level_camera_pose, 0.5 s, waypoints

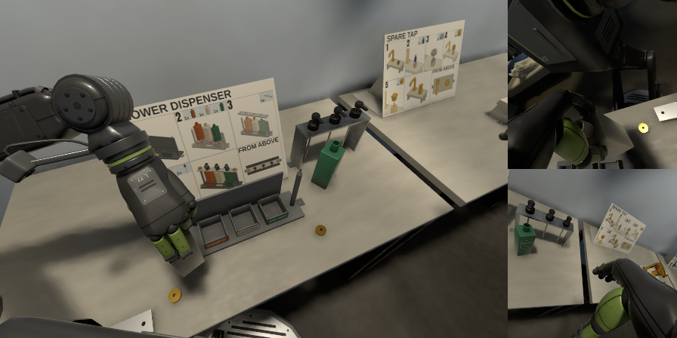R 434 254 232, 0 100 0, 12 0 99, 96, tips 15 -12 123, 21 106 124, 4 106 125, -13 107 122, -28 104 102. L -139 354 149, 0 100 1, -65 -1 76, 46, tips 15 -14 124, 24 -75 126, 7 -75 125, -10 -43 56, -22 -42 51. Base. Head 7 50. Camera 568, 0 77 64, 100 0 0
R608564308500600500512500599096t500500500i500500500m500500500r500500500l500500500 L465589287500600501435499576046t500500500i500500500m500500500r500500500l500500500 B500500500 E500500

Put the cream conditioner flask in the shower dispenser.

R609564308500600500512500599096 L488596315500600500463500593031t502474495i499512497m499512496r499500500
